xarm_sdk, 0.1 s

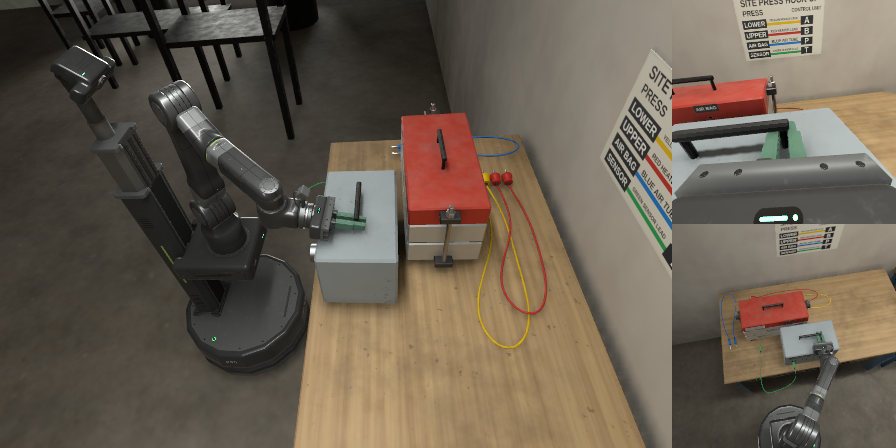R 602 -265 1067, 99 -5 -16, -5 -100 0, 10. Base. Camera 680 -932 1800, -14 67 -73, 99 9 -10
arm.set_servo_cartesian([602.2, -264.8, 1067.5, 179.2, -80.9, -1.9])
arm.set_gripper_position(76)
base.move(0.0, 0.0, 0.0)

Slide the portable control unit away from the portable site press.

arm.set_servo_cartesian([622.2, -261.1, 1080.7, 179.6, -81.3, 1.2])
arm.set_gripper_position(0)
base.move(0.0, -0.2, 0.0)
